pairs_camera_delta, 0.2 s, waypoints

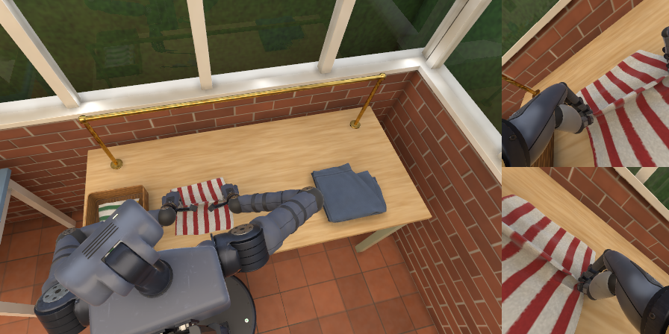R -123 149 1357, -12 44 89, -27 -88 39, 0, tips 15 35 125, 20 49 125, 5 49 126, -13 47 122, -27 49 110. L -323 173 1289, 2 42 91, 21 89 -42, 0, tips 15 -36 125, 20 -49 125, 4 -50 125, -13 -47 122, -28 -49 110. Base. Camera 1273, 3 -50 -87

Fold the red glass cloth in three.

R: position x=+1 y=+2 z=+3 rotation rx=-0.1 ry=+0.1 rz=+0.0 thumb thumb_x=+3 thumb_y=+28 thumb_z=-11 index index_x=+0 index_y=-13 index_z=-6 middle middle_x=+0 middle_y=-7 middle_z=-3 ring ring_x=+0 ring_y=+0 ring_z=+0 little little_x=+0 little_y=+1 little_z=+0 | L: position x=+0 y=+0 z=+0 thumb thumb_x=+3 thumb_y=-26 thumb_z=-11 index index_x=-1 index_y=+14 index_z=-6 middle middle_x=+1 middle_y=+6 middle_z=-3 ring ring_x=+0 ring_y=+0 ring_z=+0 little little_x=+0 little_y=+0 little_z=+0 | base forward=+0 left=+0 turn_left=+0.0
